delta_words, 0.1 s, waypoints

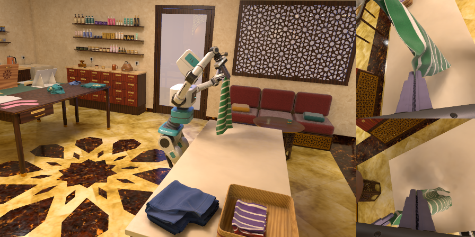R 441 299 2193, 56 82 13, -57 49 -66, 2. L 469 430 2377, 13 67 -73, -87 43 24, 2. Base. Camera 857, 1 30 95, 100 -5 0

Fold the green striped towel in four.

R left 7 down 9 near 15 tipaway 5 cw 11 close 2 L right 2 up 19 away 3 tipaway 5 ccw 3 tipright 5 open 1 B500500500
